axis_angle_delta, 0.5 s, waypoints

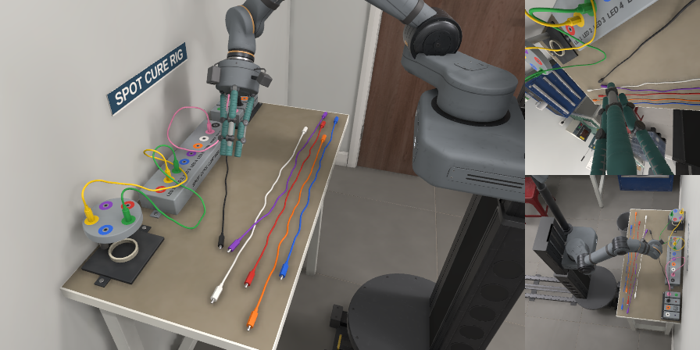R 552 154 135, -7 59 -80, 23 -77 -59, 24. Base. Camera 234 837 632, 26 -75 -61, -95 -32 -1

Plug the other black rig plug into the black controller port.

position: -2.4 13.2 -9.0; rotation: 0.85 0.43 0.30 22.6
base: 0.0 0.0 0.0
